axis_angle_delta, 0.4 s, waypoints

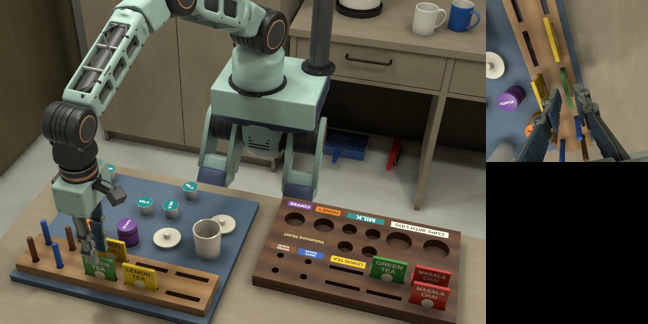R 658 -139 116, 0 1 -100, 100 0 0, 23. Base. Camera 1372 365 965, -76 -23 -61, -29 96 0

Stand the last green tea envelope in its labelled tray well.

position: 0.1 0.1 -2.9; rotation: 0.90 -0.25 0.37 0.2
base: -0.1 0.0 0.0
